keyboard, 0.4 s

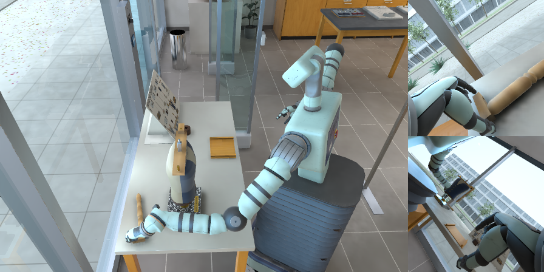R 429 1010 1347, -60 77 -22, -72 -64 -27, 43, tips 13 1 105, 13 77 105, 5 37 62. L -288 1121 679, -5 98 20, 97 0 23, 45, tips 13 0 105, 13 -79 105, 5 -37 63. Base. Camera 1142, -1 64 77, 100 1 0

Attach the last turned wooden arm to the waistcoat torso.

L> d1 f3 w1 x1
